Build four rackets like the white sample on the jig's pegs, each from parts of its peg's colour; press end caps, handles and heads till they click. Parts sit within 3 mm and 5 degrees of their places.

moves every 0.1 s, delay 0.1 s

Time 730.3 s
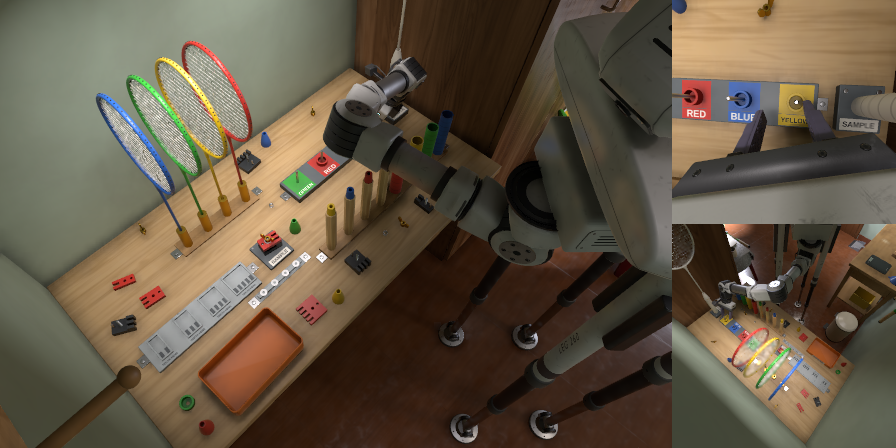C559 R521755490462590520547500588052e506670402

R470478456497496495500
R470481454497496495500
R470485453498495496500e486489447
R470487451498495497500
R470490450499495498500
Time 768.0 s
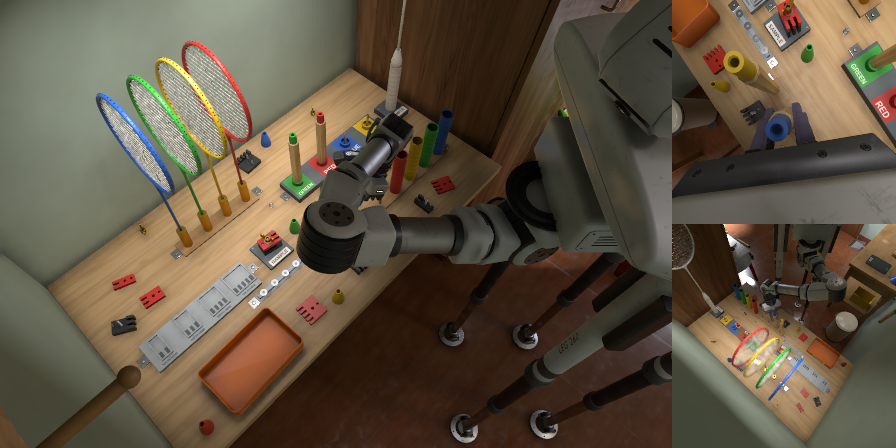C559 R505739406459590482460500592023e498656338

R500469500
R500473500499500500500
R500481500
R500489500
hold
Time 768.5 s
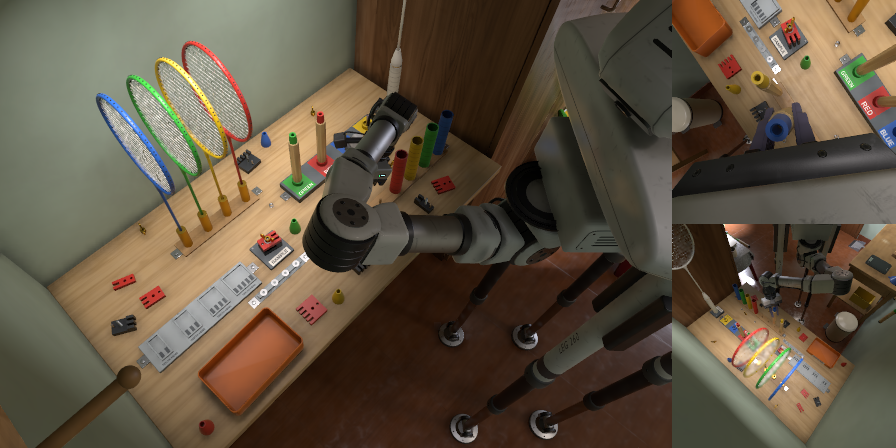C559 R505725406459590482460500592023e501649335

hold
hold
R500499507
R499498517
R499495531
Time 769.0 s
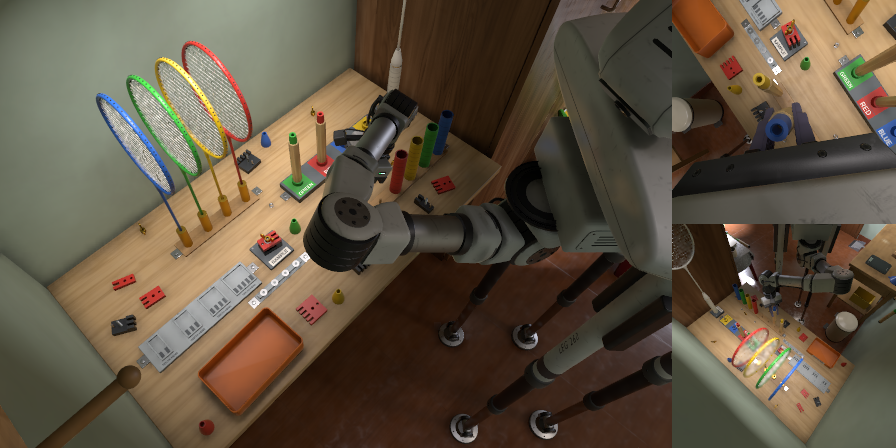C559 R505724407459590482460500592023e501648335

R499493543
R499489552
R499487556e496503551
R498486557
R498487557
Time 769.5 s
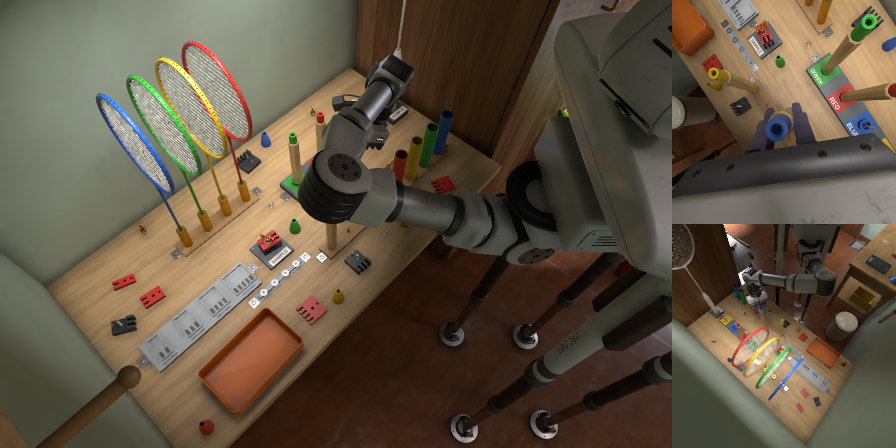C559 R504720429460590481460501591023e498648357

R498487557501501501500
R499489558
R499493558
R499499557
R499506552
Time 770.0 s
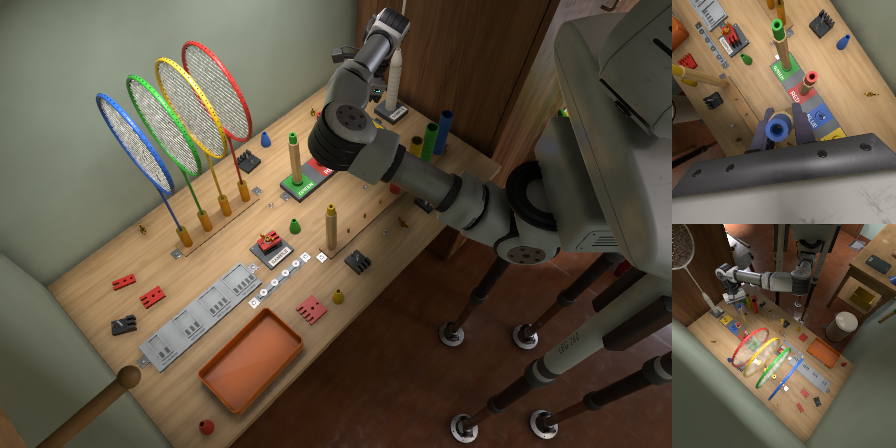C559 R504714458459590482460501592023e502650383

R499513544
R499519531
R499520519
R499517509
R499511503
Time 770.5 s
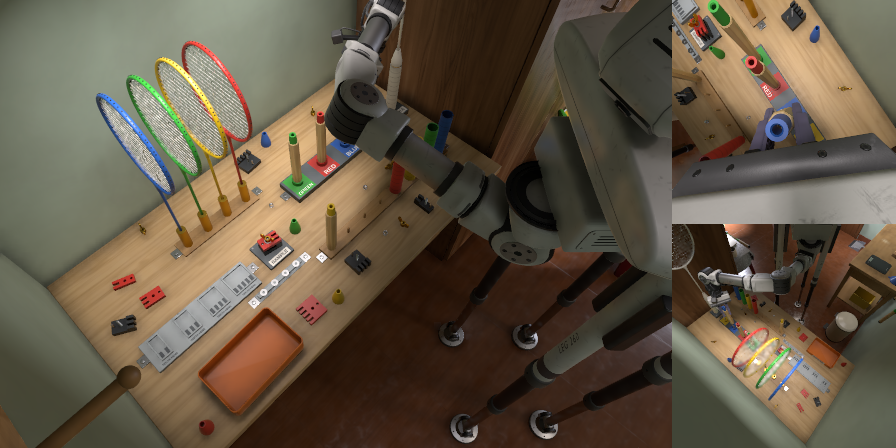C559 R504720478459590482460500592023e508657401

R499506500
hold
hold
hold
R501506500
R501511500
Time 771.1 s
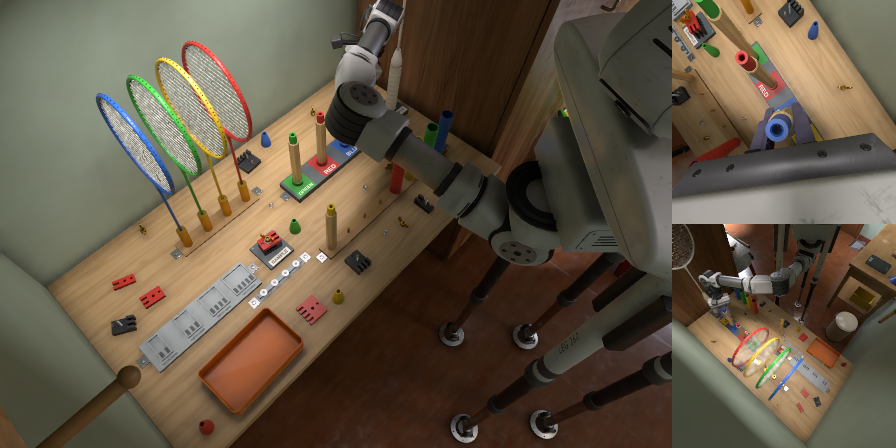C559 R503723479459590482460500592023e508659402

R501514500
R501513500
R500518500
R500523500
R500524500500500499500
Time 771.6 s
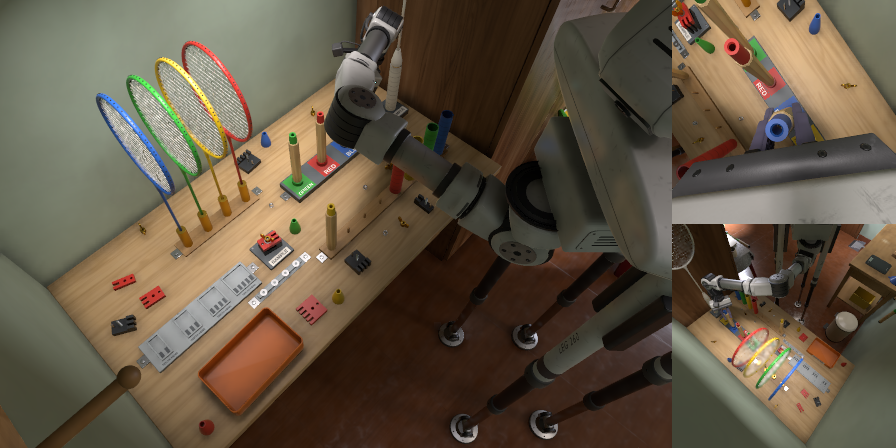C559 R504730479459590482460500592023e507662403

R500521500
R499518500
R499515499
R498517499
R498522499
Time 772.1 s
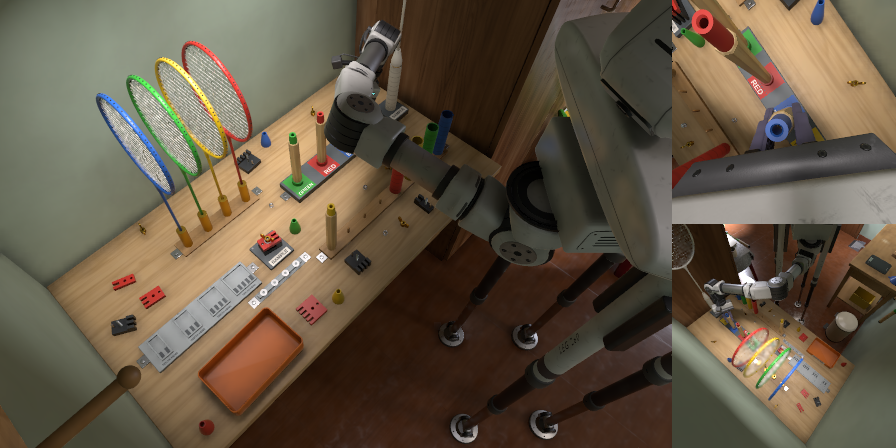C559 R504738479459590483460500592023e507666404

R498525499
R498524499
R498520499
hold
hold
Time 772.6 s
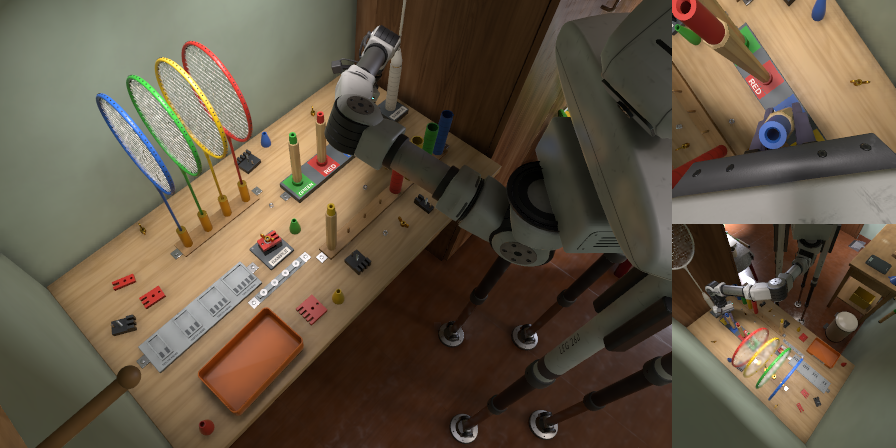C559 R503742479459590482460500592023e507668404

R499510499
R500505500
R500501500
R500498500
R501497500
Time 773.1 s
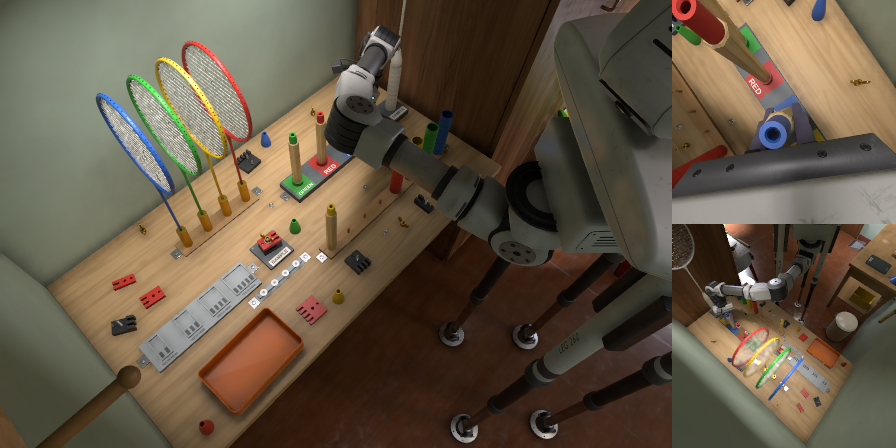C559 R503742479459590482460500592023e507668404

hold
hold
R501499500
R501501500500500500525
hold
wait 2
